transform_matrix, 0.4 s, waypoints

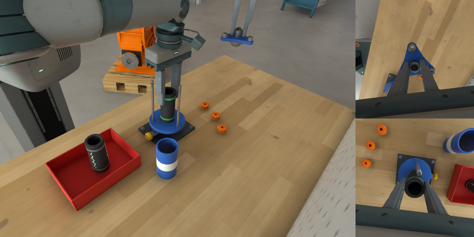R 556 22 141, 0 0 -100, -34 -94 0, 45. L 680 284 283, 0 0 -100, 98 18 0, 27. Camera 797 -474 541, -28 69 -66, 91 42 5
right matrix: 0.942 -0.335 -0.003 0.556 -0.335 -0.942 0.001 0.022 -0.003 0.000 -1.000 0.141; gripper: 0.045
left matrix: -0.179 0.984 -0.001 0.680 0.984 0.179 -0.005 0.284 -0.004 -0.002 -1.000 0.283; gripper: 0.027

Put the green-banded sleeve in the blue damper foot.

right matrix: 0.942 -0.335 -0.003 0.555 -0.335 -0.942 0.000 0.021 -0.003 0.001 -1.000 0.137; gripper: 0.044
left matrix: -0.179 0.984 0.001 0.680 0.984 0.179 -0.004 0.284 -0.004 0.000 -1.000 0.285; gripper: 0.000
